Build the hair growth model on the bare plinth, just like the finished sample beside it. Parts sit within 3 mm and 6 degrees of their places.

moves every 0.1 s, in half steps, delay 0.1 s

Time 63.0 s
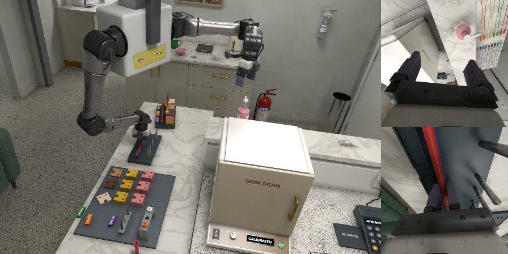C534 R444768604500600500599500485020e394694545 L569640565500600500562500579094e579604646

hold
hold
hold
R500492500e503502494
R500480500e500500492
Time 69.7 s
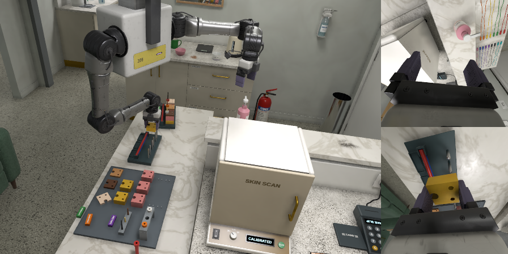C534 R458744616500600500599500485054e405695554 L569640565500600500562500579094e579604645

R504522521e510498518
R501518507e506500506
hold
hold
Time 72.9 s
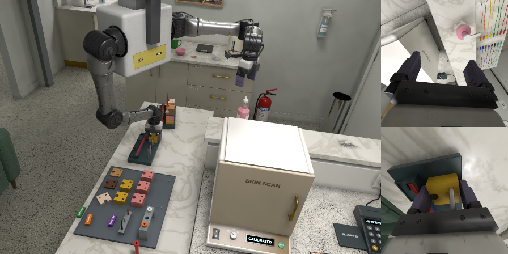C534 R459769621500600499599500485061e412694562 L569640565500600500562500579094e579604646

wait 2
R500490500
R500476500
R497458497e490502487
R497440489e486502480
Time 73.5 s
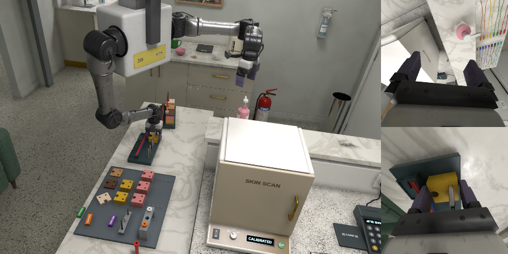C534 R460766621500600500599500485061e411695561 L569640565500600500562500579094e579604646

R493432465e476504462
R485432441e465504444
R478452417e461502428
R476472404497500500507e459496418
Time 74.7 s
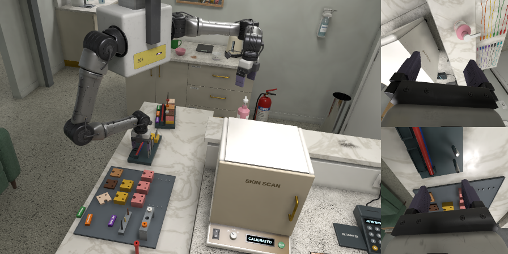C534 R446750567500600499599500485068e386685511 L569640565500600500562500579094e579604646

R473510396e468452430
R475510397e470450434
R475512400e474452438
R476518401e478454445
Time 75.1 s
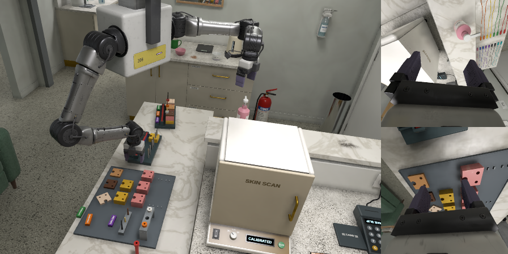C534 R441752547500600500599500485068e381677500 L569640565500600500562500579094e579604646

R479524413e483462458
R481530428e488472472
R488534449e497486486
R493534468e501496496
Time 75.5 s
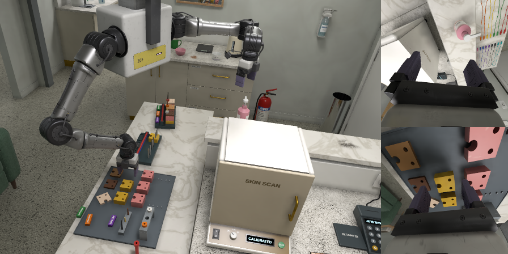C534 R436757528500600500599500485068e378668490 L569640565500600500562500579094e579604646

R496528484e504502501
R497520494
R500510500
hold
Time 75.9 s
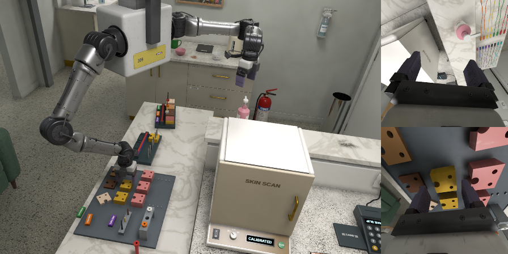C534 R435764523500600499599500485068e379669490 L569640565500600500562500579094e579604646

hold
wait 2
R500500500501500499500
hold
hold
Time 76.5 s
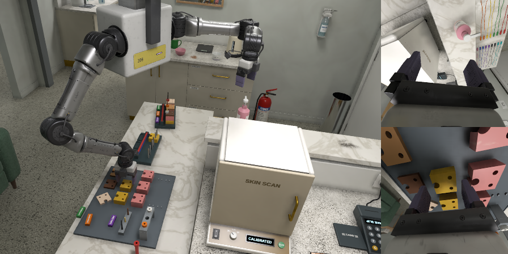C534 R435764523500600500599500485068e379669490 L569640565500600500562500579094e579604646

hold
R500508500
R500520500
R500530500
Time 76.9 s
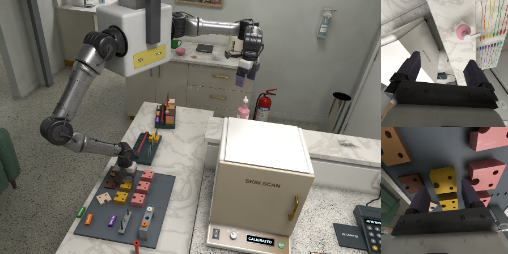C534 R435765523500600500599500485068e379669491 L569640565500600500562500579094e579604646

R500536500
R499528499
R500518500
hold
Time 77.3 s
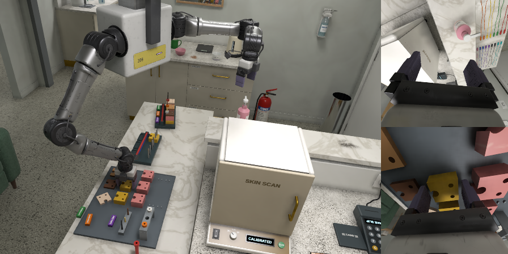C534 R435771523500600500599500485068e381672494 L569640565500600500562500579094e579604646

R500502500
R500500500500500500477
hold
hold
hold
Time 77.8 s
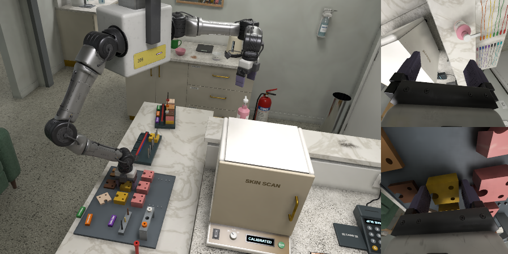C534 R435772523500600500599500485063e381672494 L569640565500600500562500579094e579604646

hold
hold
hold
hold
R500490500
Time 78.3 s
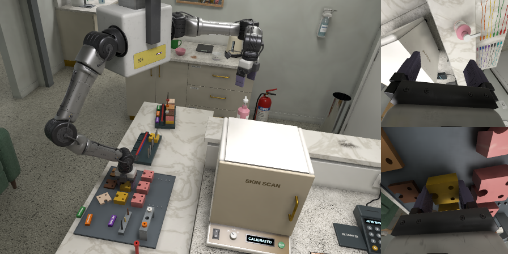C534 R435772523500600500599500485054e381672494 L569640565500600500562500579094e579604646

R500478503
R502460510
R505446524e491488489
R513442549e499500499
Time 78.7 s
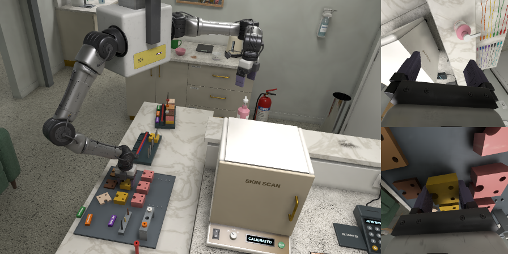C534 R435767524500600500599500485054e379671493 L569640565500600500562500579094e579604646

R522444572
R526454590
R527464596
R527472599e525544552
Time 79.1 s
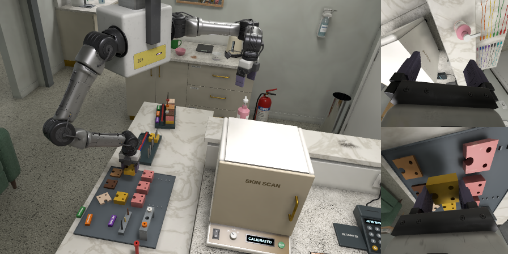C534 R439755538500600500599500485054e379673496 L569640565500600500562500579094e579604646

R527476599e532544556
R527478599e533544563
R527478602e533542569
R528478600e536540575
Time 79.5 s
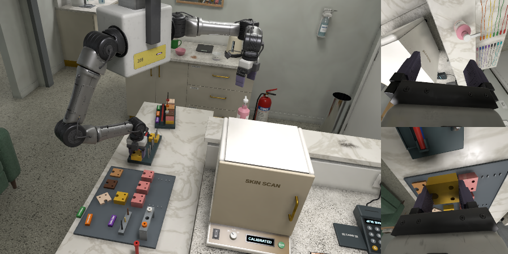C534 R446749563500600500599500485054e387685512 L569640565500600500562500579094e579604645

R529478599e536536577
R527482599e538532579
R525486597e539528580
R525492589e536520575
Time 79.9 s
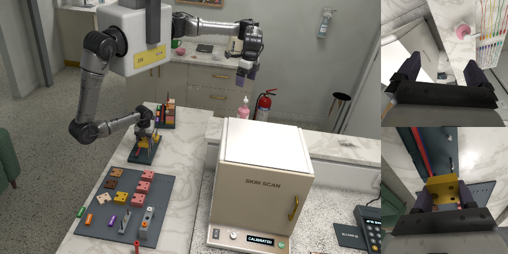C534 R452745585500600500599500485054e395693530 L569640565500600500562500579094e579604645

R521498576501500501500e532514565
R513510558e525508549
R510520538e517506534
R506520520e510502518
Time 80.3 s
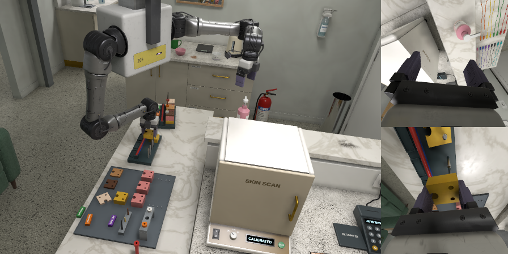C534 R456746600499600500599501485054e401695541 L569640565500600500562500579094e579604645

R501516507
hold
hold
R500500500
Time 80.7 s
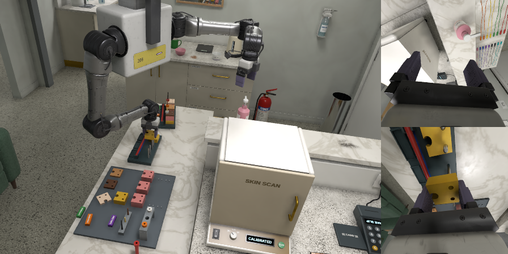C534 R456749602500600500599500485054e401695542 L569640565500600500562500579094e579604645

hold
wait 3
R501506499
R501512499499502499500
R501516499
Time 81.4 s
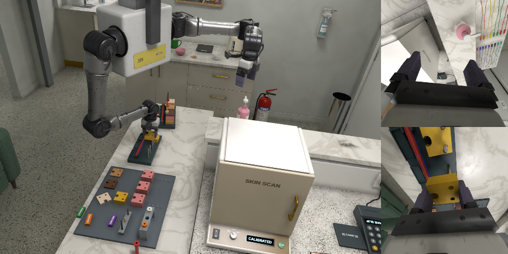C534 R457750602500600500599500485054e401695542 L569640565500600500562500579094e579604646

R499518501
R500528500
R500540500
R500548500e510502501
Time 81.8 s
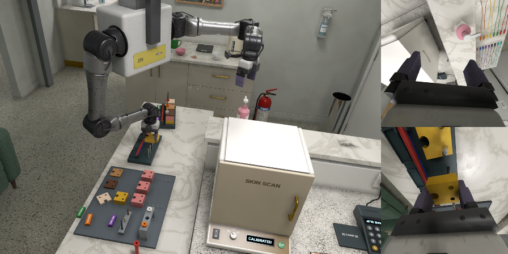C534 R456755602500600500599500484054e401695543 L569640565500600500562500579094e579604646

R500550500e513502501
R501544499
R500534500
R500524500
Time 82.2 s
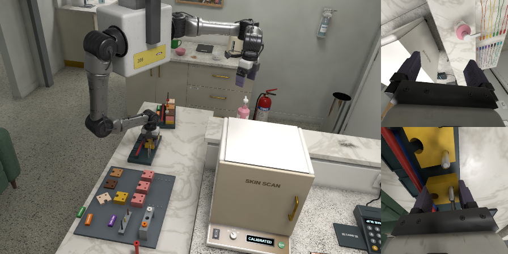C534 R456766602500600500599500484054e404695544 L569640565500600500562500579094e579604645

R500514500
R500506500
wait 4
R500502500500500500510
R500502500500500500507
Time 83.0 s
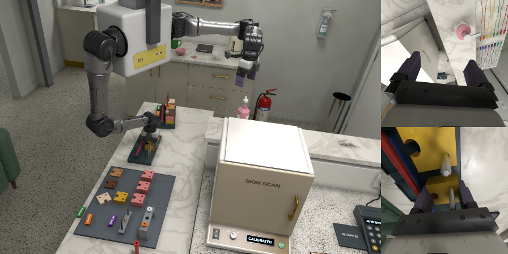C534 R457768602501600500599499484054e404695545 L569640565500600500562500579094e579604645

hold
hold
hold
hold
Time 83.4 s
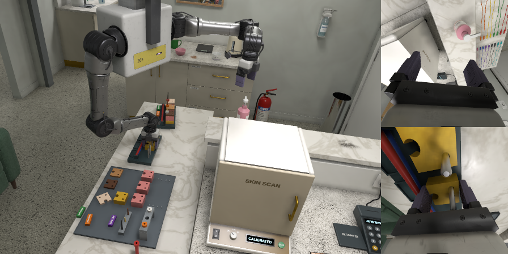C534 R456769602500600500599499484061e404695545 L569640565500600500562500579094e579604646

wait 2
R500490500
R499476499
R499458496e493498485
R497442489e488498478
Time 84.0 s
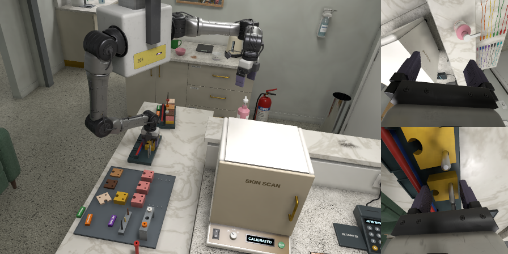C534 R456765602501600500599499484061e403695544 L569640565500600500562500579094e579604646

R493432465e478496462
R485434441e468492444
R479452415e464484428
R475474403500500500507e462478418
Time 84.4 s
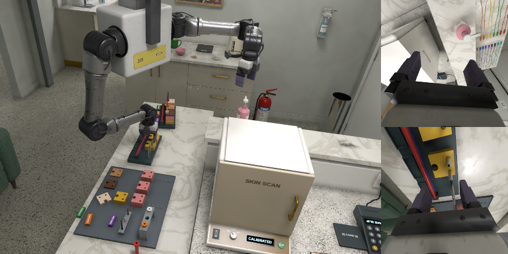C534 R454750590501600500599499484061e397693531 L569640565500600500562500579094e579604646

R472494397e462472416
R473504396e462468418
R476508396e464464423
R475510397e467460425
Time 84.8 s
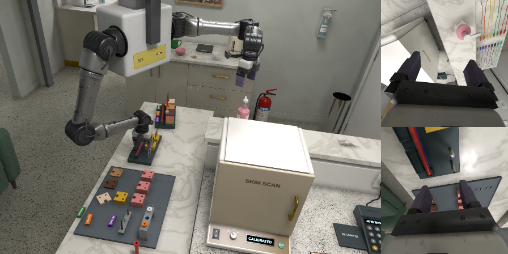C534 R449749570501600500599499484063e390688518 L569640565500600500562500579094e579604646

R475512397e469456428
R475512397e471454432
R475510397499498501500e472452437
R475510397e474450441
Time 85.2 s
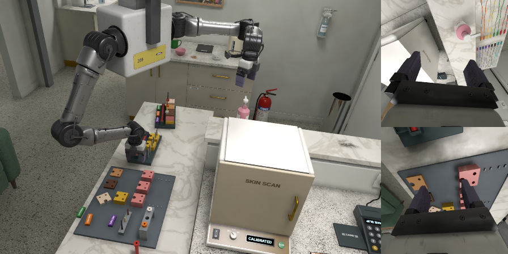C534 R443752547500600500599500485068e383679501 L569640565500600500562500579094e579604646

R475510397500500500500e475448445
R473510396e477448449
R473512398e481450456
R475516403e487456462
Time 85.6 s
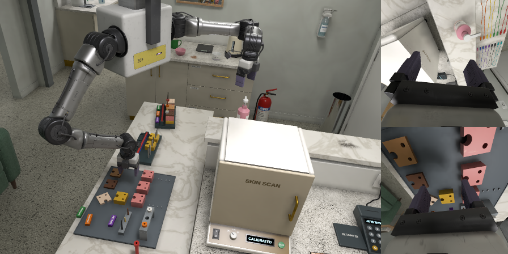C534 R437754524500600500599500485068e378667489 L569640565500600500562500579094e579604646

R479520413e493466470
R482524427
R487528445
R490530462
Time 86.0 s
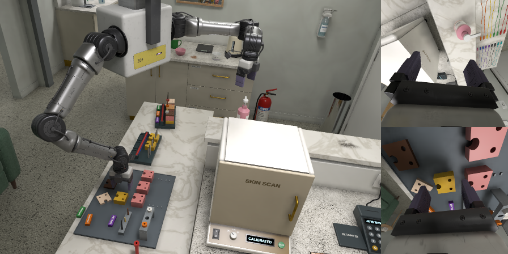C534 R433759506500600500599500485068e376660482 L569640565500600500562500579094e579604646

R494524480
R500516492
R501508499
hold
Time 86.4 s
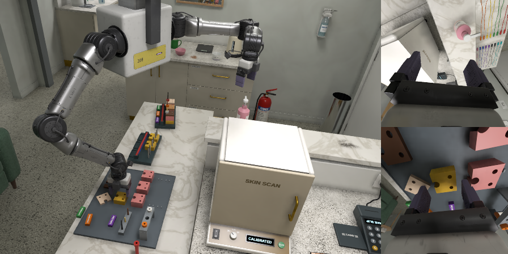C534 R432763502500600500599500485068e377660482 L569640565500600500562500579094e579604645

hold
hold
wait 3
R500510500
R500520500
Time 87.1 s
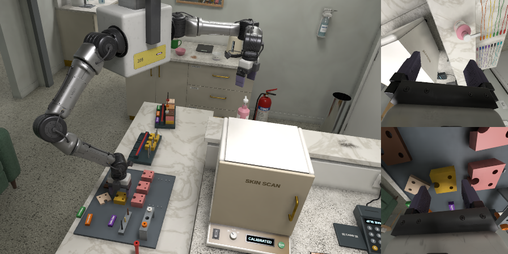C534 R432764502500600500599500485068e377660483 L569640565500600500562500579094e579604645

R499532501
R499538501
R501530501
R500518500
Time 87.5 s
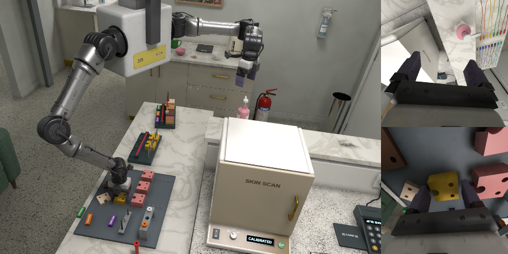C534 R432771502500600500599500485068e379664485 L569640565500600500562500579094e579604645

R499508499
hold
hold
R500500500500500500477
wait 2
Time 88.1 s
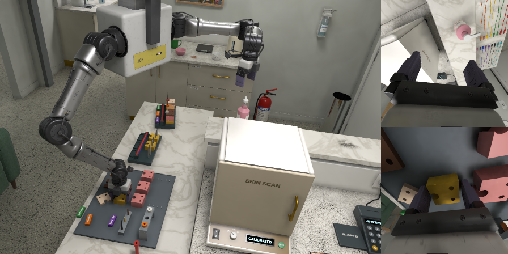C534 R432772502500600500599500485068e380665486 L569640565500600500562500579094e579604645

hold
hold
hold
hold
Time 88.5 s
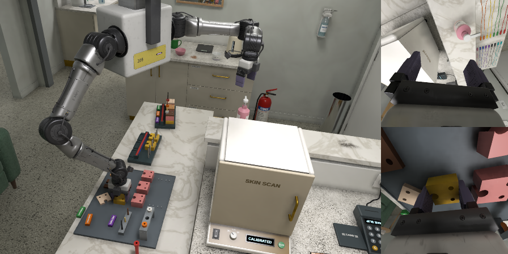C534 R432772502500600500599500485054e380665486 L569640565500600500562500579094e579604645

hold
R500490500
R501478504
R504466516
R510456535e493488493
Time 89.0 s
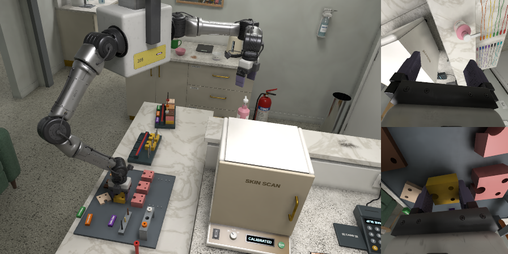C534 R432769503500600500599500485054e379664485 L569640565500600500562500579094e579604646

R516452561e497498500
R524456579e502514513
R525464594e506528525
R527466596e510534532
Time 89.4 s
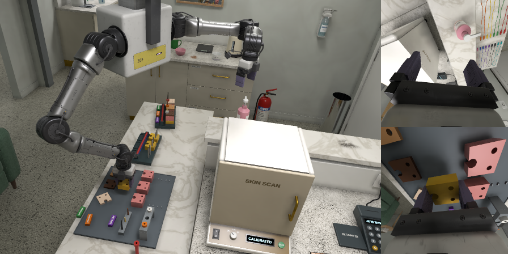C534 R436759517500600500599500485054e377664486 L569640565500600500562500579094e579604645

R527470596e515538537
R527472599e520542542
R527474599e522544546
R525474597e525546552
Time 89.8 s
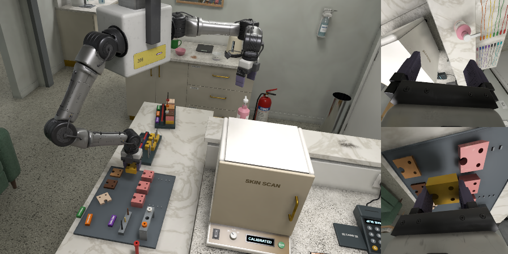C534 R443752541500600500599500485054e382675496 L569640565500600500562500579094e579604645

R525472597e526546556
R528472597e530544560
R527476596501500501500e533542566
R525480594e535540567
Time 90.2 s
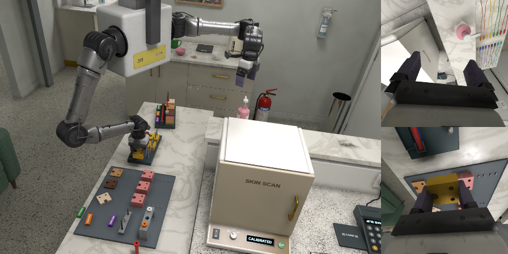C534 R448747560500600500599500485054e386682506 L569640565500600500562500579094e579604645

R522488586e532534565
R519496575e529528559
R518508556e523520548
R512518539e517512534
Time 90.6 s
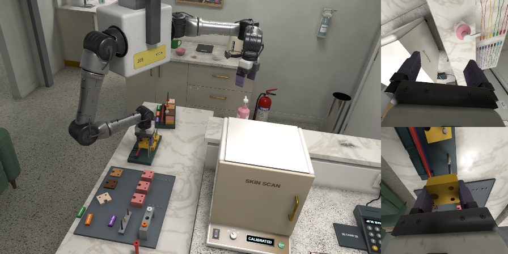C534 R452745578500600500599501485054e393690520 L569640565500600500562500579094e579604645

R506520520
R500516506
hold
R500502500
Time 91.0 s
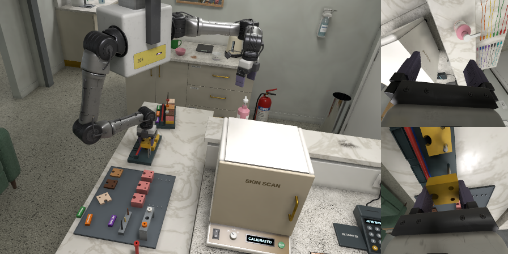C534 R453749582500600500599501485054e396692525 L569640565500600500562500579094e579604645

hold
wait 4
R500506500
R499512501
R499514501499500499500
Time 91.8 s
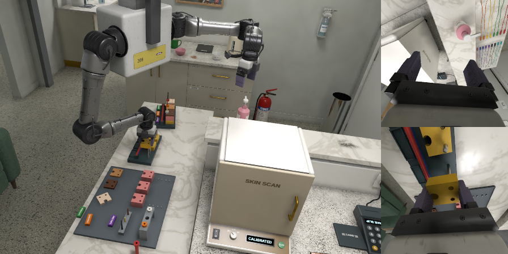C534 R453750582500600500599501485054e395692526 L569640565500600500562500579094e579604646

R501518501
R501528501
R500540500
R499548499e509502503
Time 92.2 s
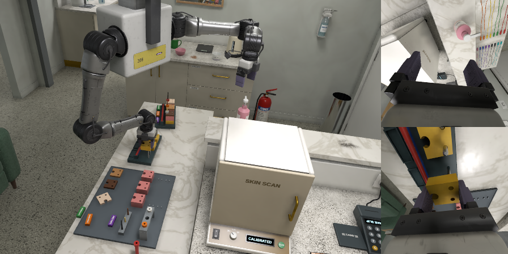C534 R453754582500600500599500485054e396692527 L569640565500600500562500579094e579604646

R499550499e511504503
R501544499e510504507
R500536500e509502508
R501524501
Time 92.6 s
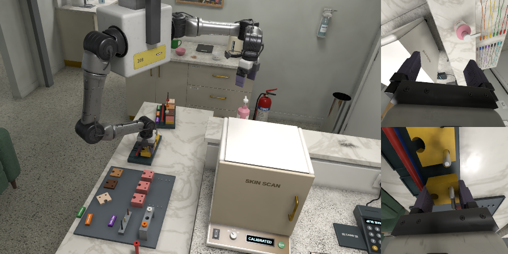C534 R453765582500600500599500485054e398693528 L569640565500600500562500579094e579604645

R500514500
hold
hold
R500500500
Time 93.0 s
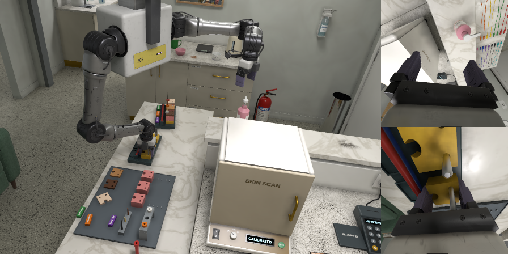C534 R453768582500600500599500485054e399693529 L569640565500600500562500579094e579604645

hold
hold
R500500500500500500510
R500500500500500500507
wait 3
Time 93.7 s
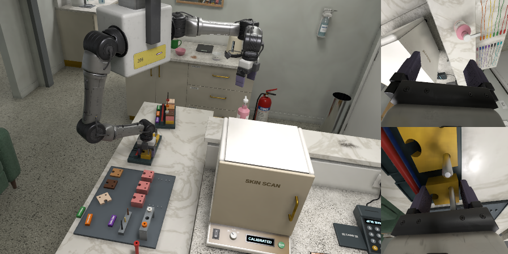C534 R453768582500600500599500485061e399693529 L569640565500600500562500579094e579604646

hold
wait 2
R500490500
R500478497
R501464484
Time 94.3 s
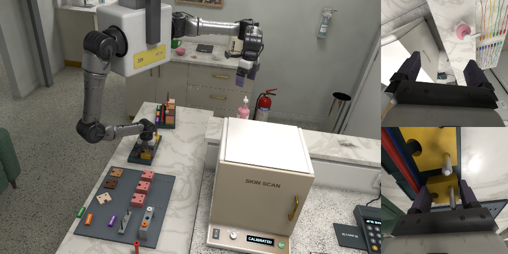C534 R453766582500600500599500485061e398693528 L569640565500600500562500579094e579604646

R505456466
R511464435e494486446
R513478409e496480429
R516488395e496476426
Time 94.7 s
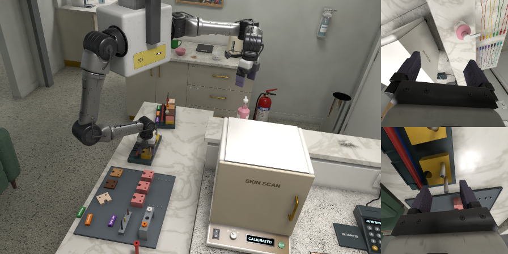C534 R455759572500600500599500485061e396691522 L569640565500600500562500579094e579604646

R514494397500500500507e495474434
R513500407e497474443
R512506419e499476455
R511512435e502484466
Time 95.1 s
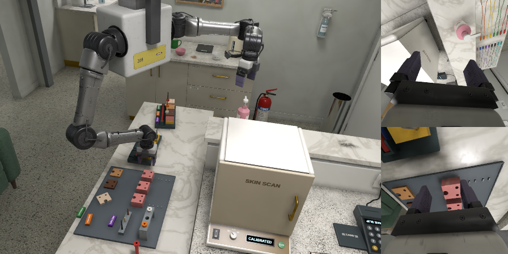C534 R458758550500600500599500485067e395685507 L569640565500600500562500579094e579604646

R508516452
R504516473
R501514487
hold
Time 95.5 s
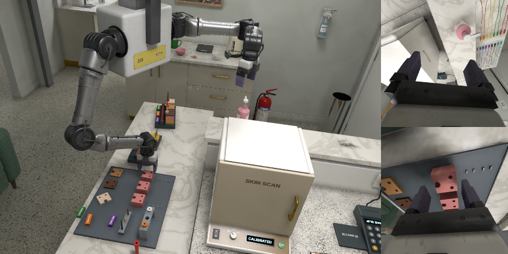C534 R459761541500600500599500485068e395683502 L569640565500600500562500579094e579604646

hold
hold
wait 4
R500510500
R500522500
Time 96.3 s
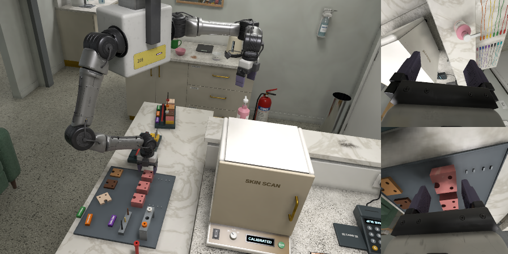C534 R459762541500600500599500485068e396683502 L569640565500600500562500579094e579604645

R500534500
R500540500501500501500
R500532500
R500518500
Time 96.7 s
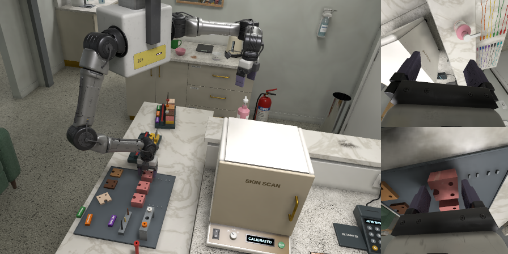C534 R459769541500600500599500485068e397684504 L569640565500600500562500579094e579604645

R500508500
hold
R500500500
R500500500500500500477
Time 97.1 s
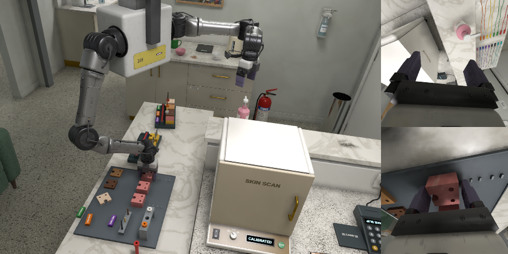C534 R460771541500600500599501485068e398685505 L569640565500600500562500579094e579604645

hold
hold
hold
hold
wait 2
